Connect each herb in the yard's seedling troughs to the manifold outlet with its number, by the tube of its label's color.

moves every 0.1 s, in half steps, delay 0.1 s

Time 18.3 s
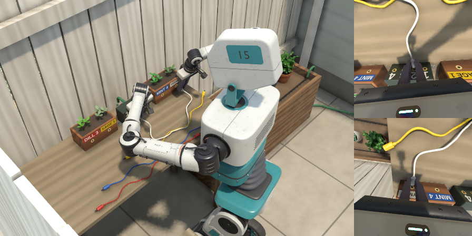C546 R495869665474594520429495430014e585790666 L443869613485594530429512430014e449808517

R486498513 L488500512
R486498515502500502500 L484498515503498504500
R486498515503500504500
L486498513
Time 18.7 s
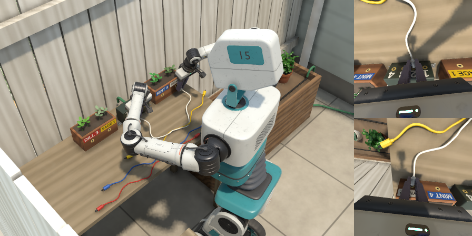C546 R494869666474595520429495430014e583791666 L442869614485594530429511430014e450808519

R486498515
hold
R485498517 L488498510
R478498524505500505500 L481496518505500505500
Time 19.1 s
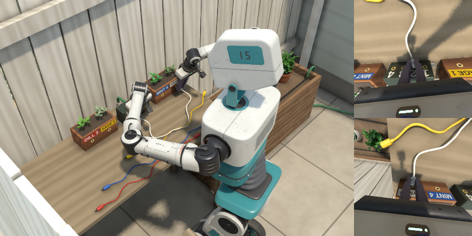C546 R494869666474595520429495430014e584791666 L441869614485594530429511430014e450808519

R471496531507500507500 L474496525507500507500
R464496537508500509500 L469496532509498507500
R460496541508500511500 L465494534510498508500
R457496544 L463494535
